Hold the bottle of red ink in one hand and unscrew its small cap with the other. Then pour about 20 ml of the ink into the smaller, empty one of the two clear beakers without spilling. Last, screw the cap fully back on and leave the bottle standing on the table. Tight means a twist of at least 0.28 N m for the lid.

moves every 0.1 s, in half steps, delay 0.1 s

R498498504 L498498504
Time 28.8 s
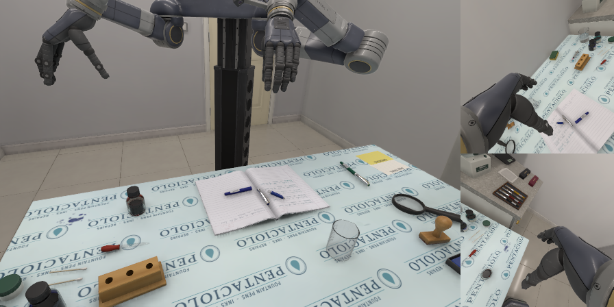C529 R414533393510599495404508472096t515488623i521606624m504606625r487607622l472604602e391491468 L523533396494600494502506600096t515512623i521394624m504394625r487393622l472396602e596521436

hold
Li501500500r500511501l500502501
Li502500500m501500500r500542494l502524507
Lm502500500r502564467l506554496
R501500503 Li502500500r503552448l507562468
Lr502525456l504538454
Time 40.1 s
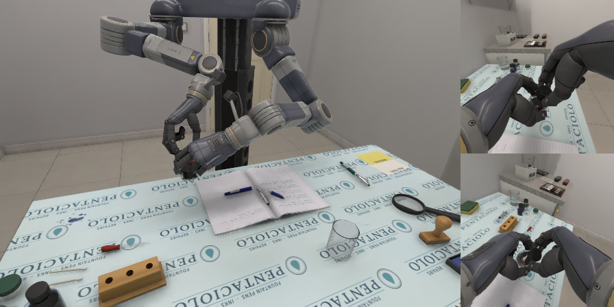C529 R474578391516591463411497454024t515527624i524567626m506566625r490541566l479539559e418515448 L475587387448579531569518570038t515480624i523427625m506426625r490457556l478458551e571572443

Ri497480493m499483493
Rt504537483i497479492r500500497l501501497 Lt503469490i499514497m500516495
Rt504537483m500483492r500500497
Rl501501498
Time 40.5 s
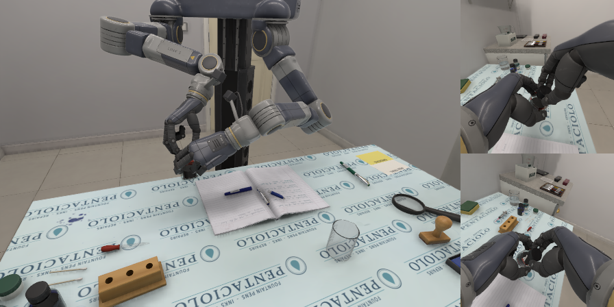C529 R474578391516591463411497454021t515529624i525565626m505564625r490540562l479540556e418515448 L475587387448579531569518570038t515480624i523427625m506426625r490457556l478458551e571572443

Rt504535484r500500497l500500498
hold
Rt503533486i496480493m501484493r500501497l500500498
Rt503532487i496481494m501485494l500501498
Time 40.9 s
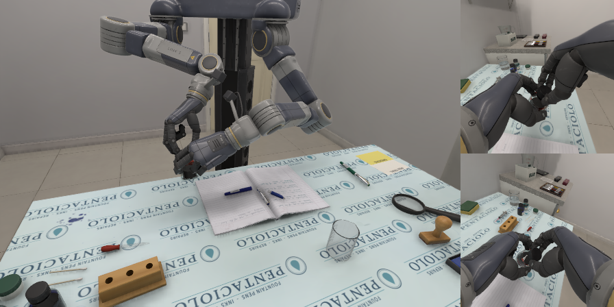C529 R474578391516591463411497454021t515529624i525565626m505564625r490540559l479540553e418515448 L475587387448579531569518570038t516480624i524427625m506426625r490457556l478458551e571572444

Rt503531488i496482494m500486494
Rt503530488r500501499 Lt501470491
Rt502528489i497483494m500486494l500501499 L498498504
Rt502527490m500487494r499501499 L498500504
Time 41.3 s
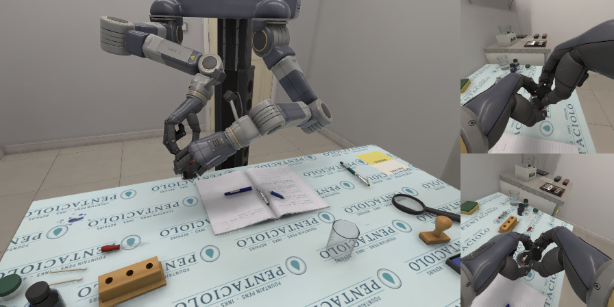C529 R474578391516591463411497454021t515529624i524566626m505564625r490542557l478541552e418515448 L475587387448579531569518570038t515480624i524427625m506426625r490457556l478458551e571572444

Rr499501499
hold
Rt503529489
hold
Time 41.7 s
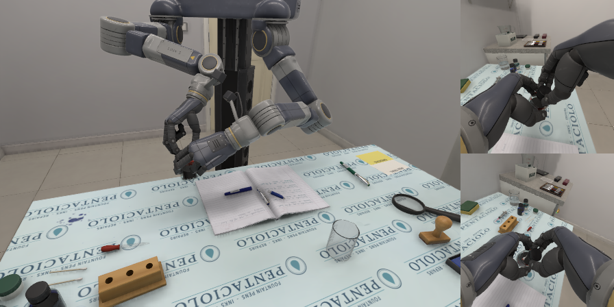C529 R474578391516591463411497454022t515528624i524565626m505564625r490542556l478542551e418515448 L475587387448579531569518570038t515480624i524427625m506426625r490457556l478458551e571572444

R498498504499492502500t503531488i497482494m500486494r500501500
R498498504497478507500
R498498504493460516500e474480508
R498498504488442523500
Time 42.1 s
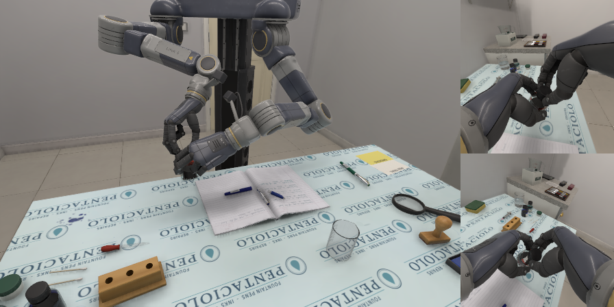C529 R474578391517591463418492444021t515528624i523566626m505564625r490543556l478542551e417515449 L475587387448579531569518570038t515480624i524427625m506426625r490457556l478458551e571572444

R498496504485428528500e454466519
R497496503485416533500
R497498503484410537500e442458533
R497498503482408536500e447458536
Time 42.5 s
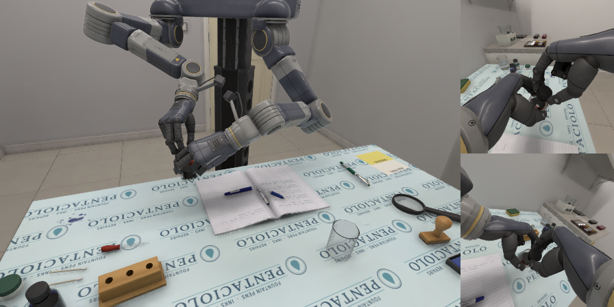C529 R473578391517591463467470411021t515528624i523566626m505564625r490543556l478542551e407507453 L475587387448579531569518570038t515480624i524427625m506426625r490457556l478458551e571572444

R499496502482408536500t501517495i499491497m500492497
R499496502484406537500t500499500i500499500m500499500e455468537
R497496501484406537500i500501500m500499500
R499496502482408536500t500501500i499500500m500499500
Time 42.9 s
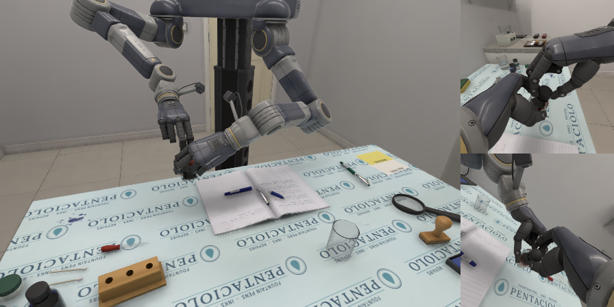C529 R473578391517592463542460419024t514526625i524566626m505565625r490543556l478542551e397499461 L475587387448579531569518570038t515480624i524428625m506426625r490457556l478458551e571572444

R499496502482408536500i500499500m500499500
R497496501484406537500t501504499i500497499m501499499r500497510l501497509
R497498501484408537500t501509498i500495498m501496498r500497509l501497508 Lt503470491i499512497
R499498502484408537500t501513497i499493498m501494498r500499504l501499504 L501498503
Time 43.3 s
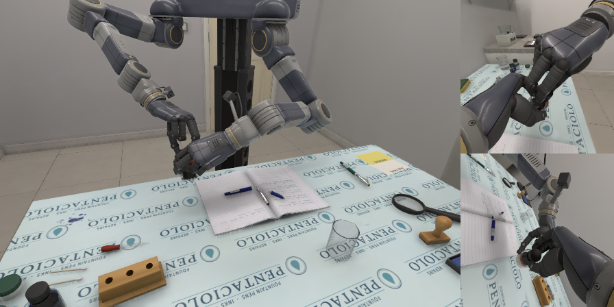C529 R473578391516591463593473475025t515526625i524567626m506565625r490541561l479540555e392501464 L475587387448579531569518570038t514480624i524427625m506426625r490457556l478458551e571572444

R501496503484408537500t501517495i499491497m500492497r500500497l501500498
R501496503484408537500t502523493i498488497m499489496r500500497
R501496503483406538500t502521494r500500497l500500498 Li498514497
R501496503483408538500r500501497l500500498
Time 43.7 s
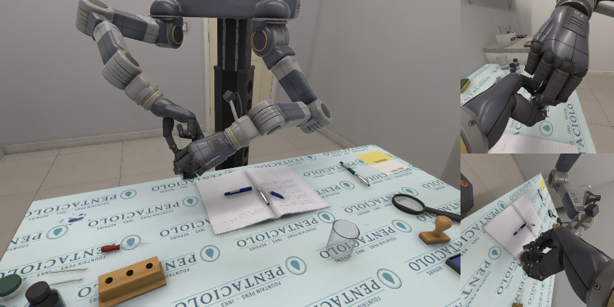C529 R473578390517591462589502545022t515528624i524566625m506565625r490540561l479539556e401504457 L475587387448579531569518570038t515480624i524427625m506426625r490457556l478458551e571572444

R501496503485408539500t501519495l500501498 Lt502469491
R500496504485408539500t501517495i499490497m501491496r500501497l500501498
R500498504483408538500t501514496i499491498m501492497l500501498
R500498504483408538500t500510497i499493498m501494498r500501498l500501498
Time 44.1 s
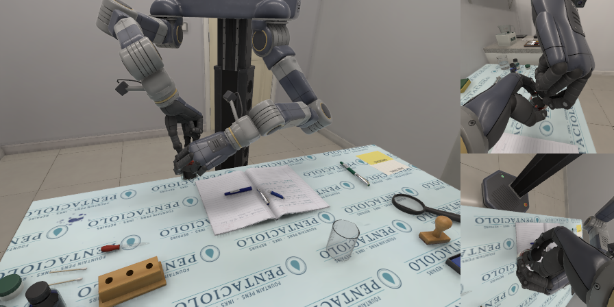C529 R473577390517591463533530589022t515528624i524566626m506565625r490542558l478540553e420504449 L475587387448579531569518570038t516479624i523427625m506425625r490457556l478458551e571572444

R500496504483408538500t500507498i499495499m500496499
R499496506483408538500r500501499l500501499
R499498506483408538500t501508498m500495498r500501500
R498498504484408537500t501509498i499494499m500494498e518484504 Lt501471491
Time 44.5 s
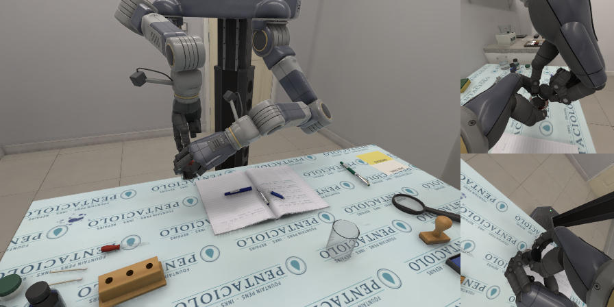C529 R474577391517591463458541581024t514527624i524566626m506565626r490542556l478541551e435500448 L475587387448579532569518570038t516479624i523427625m506425625r490457556l478458551e571572444

R498498504485418533500t502511498e502494501
R498500504489436526500t502514497i499493498m499493497
R498500504491460516500r500500499 L499502502
R498498504495484507500t502512497i499494498m500494498 L501508498
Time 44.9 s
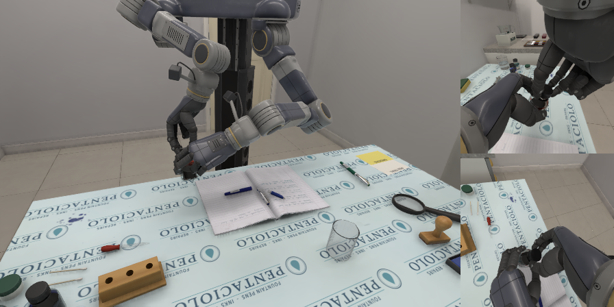C529 R474577391517591463414532540023t515527625i524566626m506564625r490543557l478542551e437497448 L475587387448579531570518570038t515479624i523427625m506425625r490457556l478458551e571572444

R499498502499496502500t501508498i499496499m500496499 L502516495
Rr499500500 L504524491
R500500504r500500501l501500501 L504524491
Rt501509498 L503520493
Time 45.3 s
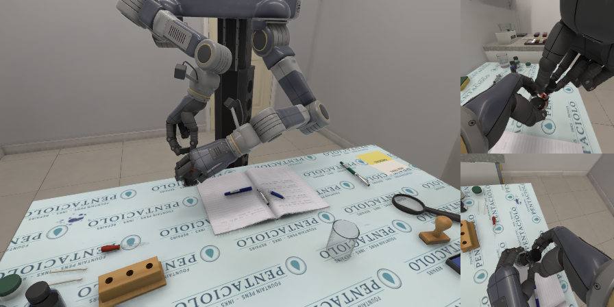C529 R474577391517591463412531535024t515527624i524566626m506565625r490543556l478542551e437495449 L476592385448579532569518570038t515479624i523427625m506425625r490457556l478458551e570573444

Ri499495499 L502512496
Rt501510498 L501504503
hold
Rr499500499l500500499
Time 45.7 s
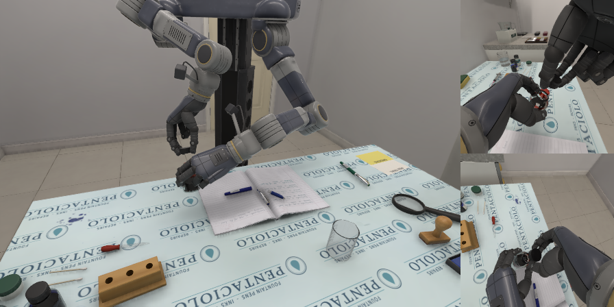C529 R474577391517591463412531536023t515527624i524566626m506565625r490543557l479542552e437495449 L476594384448579531569518570038t515479624i523427625m506425625r490457556l478458551e570574445

hold
L508496497498500499500
Rt501508498 L526492490496498498500e513492501
Rr500500501l500500501 L549490482492496499500e521492507
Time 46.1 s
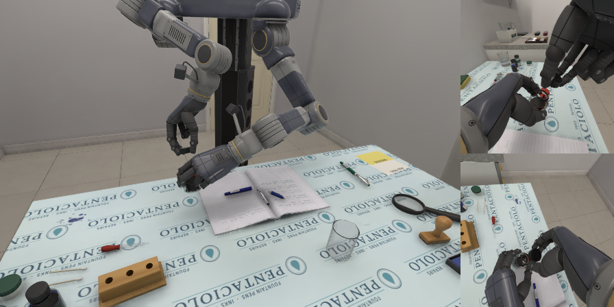C529 R474577391517591463412531536023t515527624i524566626m506565625r490543556l478542551e437495449 L478594383448580531569519570038t515479624i523427625m506425625r490457556l478458551e570574445

L569488473488496497500e524492515
L583486467486494496500e524492515
Rt501509498 L588486464486492496500e523492517
Rt501510498 L590488465485492495500e523492517
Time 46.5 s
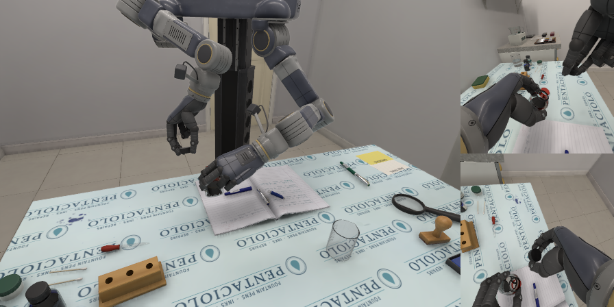C529 R474577391517591463412531536024t515526624i524566626m506564625r490543557l478542552e437495449 L494592376448583521567523571038t515479624i523427625m506425625r490457556l478458551e575572448

Rr500500499 L590488465485490495500e521490516
Rl501500499 L592488466485488495500
L592490466486488496500
L590492465486488496500
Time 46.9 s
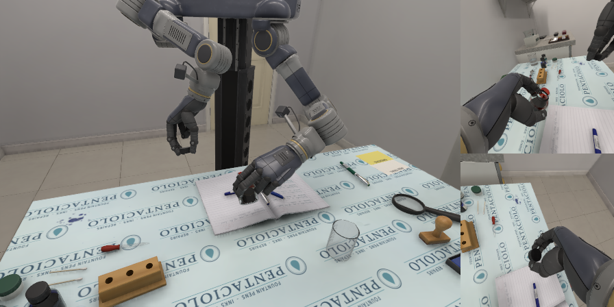C529 R474577391517591463412531536023t515527624i524566626m506565625r490543557l478542551e437495449 L515590367450586507562530573038t515479624i523427625m506425625r490457556l478458551e580571453

L589494467485486495500e516490509
L591494468485484494500
L592494466485484495500t500471491
L589496467485482495500
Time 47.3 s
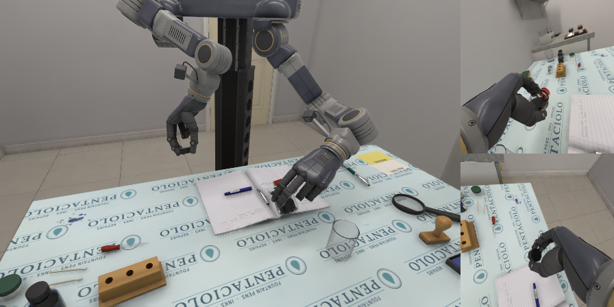C529 R474577391517591463412531536023t515527624i524566626m506565625r490543556l478542551e437495449 L536589359453588492554536576038t515479624i523427625m506425625r490457556l478458551e583570456

L589498467486480496500e508496506
L591500468486480496500e509494504
L591500468485480495500e504496500
L588502469485478495500e503496499
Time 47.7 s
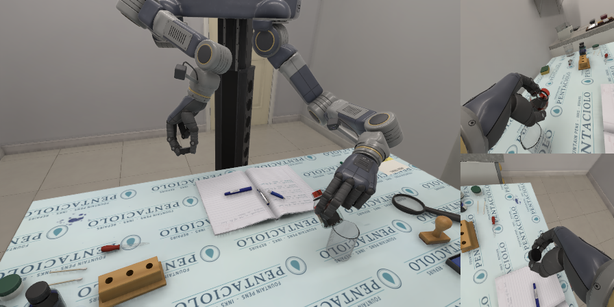C529 R474577391517591463412531536023t515527624i524566626m506565625r490543556l478542551e436496449 L556589350458587476544543579038t513480624i523427625m506425625r490457556l478458551e584569457

L585502472485478495500
L571502477486480496500t503471492i499513497
L551502483493484497500
Rt501509498r500500501l500500501 L528500491496490498500
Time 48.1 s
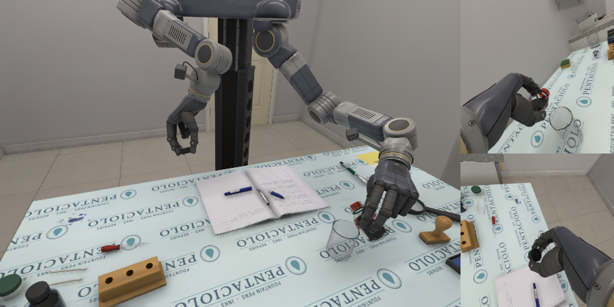C529 R474577391517591463412531536023t515527624i524566626m506565625r490543556l478542551e436495449 L574591343465585461533550580038t514480624i524428625m506425625r490457556l478458551e584569457

L510496498m500516495
L499498502498500499500i499512497
Lt503471491
hold
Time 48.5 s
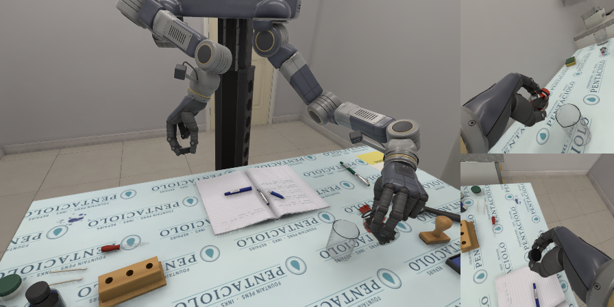C529 R474577391517591463412531536023t515527624i524566626m506565625r490542557l478542552e436495449 L577591342467585459531551580038t514480624i524428625m506425625r490457556l478458551e584569457

L498496504
Lt504469491i498513497
hold
hold
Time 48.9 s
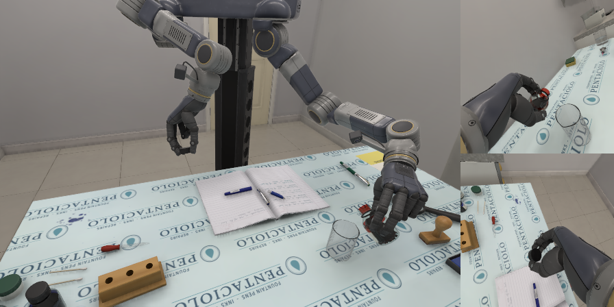C529 R474577391517591463412531536023t515527624i524566626m506565625r490542557l478542552e436495449 L577591342467585458531551580038t515480624i524428625m506426625r490457556l478458551e584569457

hold
hold
hold
L497510501493498490500
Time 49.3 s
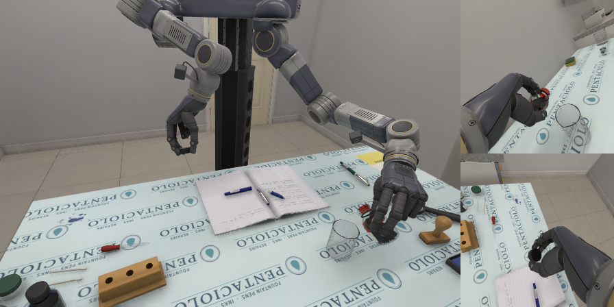C529 R474577391517591463412531536023t515527624i524566626m506565625r490542557l478542552e436495449 L577591342467585459531551580038t515480624i524428625m506426625r490457556l478458551e584569457

L496522498488496484500
L496524498481496479500
L497520503476498474500
L498514505476500474500e479524519
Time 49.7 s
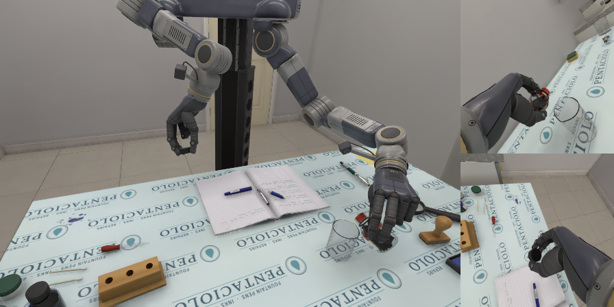C529 R474577391517591463412531536023t515527624i524566626m506565625r490542557l478542552e436495449 L577596341479583449536555575038t515480624i524428625m506426625r490457556l478458551e580573459

L498506505477500477500e482518516
L498502505479500478500
L496500505480500480500
L496496505481500483500
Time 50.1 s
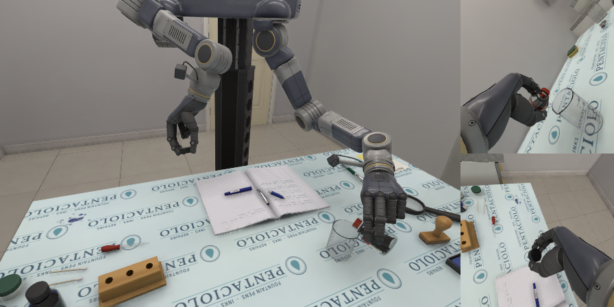C529 R474577391517591463412531536023t515527624i524566626m506565625r490542557l478542552e436495449 L577597341494576435547560565038t515480624i524428625m506426625r490457556l478458551e575578463

L496494505484500482500
L498494505484500482500
L498494505483500484500
L496496505490500489500
